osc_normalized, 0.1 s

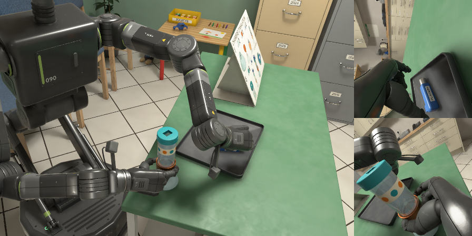R 543 65 76, -33 88 -34, 94 35 0, 35, tips 15 13 125, 15 80 125, 6 45 63, -10 42 56, -22 41 51. L 620 308 63, -46 54 -71, -72 -69 -6, 72, tips 15 12 123, 15 -105 124, 6 -43 74, -10 -40 66, -22 -39 59. Base. Camera 986 -378 729, -54 58 -61, 70 71 6

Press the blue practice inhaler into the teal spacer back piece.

[0.000, 0.000, 0.000, 0.000, 0.000, 0.000, 0.59, 0.000, 0.000, 0.000, 0.000, 0.000, 0.000, 0.000, 0.000, 0.000, 0.000, 0.000, 0.000, 0.000, 0.000, 0.000, -0.017, 0.015, -0.031, 0.000, 0.000, 0.000, -0.49, 0.000, 0.000, 0.000, 0.000, 0.000, 0.000, 0.000, 0.000, 0.000, 0.000, 0.000, 0.000, 0.000, 0.000, 0.000, 0.000, 0.000, 0.000]
